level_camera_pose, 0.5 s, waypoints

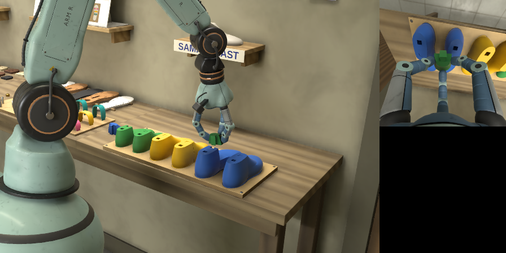R 88 427 1083, 15 98 10, -54 0 84, 30, tips 0 -26 146, 22 13 146, -15 9 144. Base. Camera 552, 1 35 94, 100 -3 0
R522607521515598510446500584030t500500500i500500500m500500500 B500500500

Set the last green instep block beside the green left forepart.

R484609556509599509451497587015t500505498i495493497
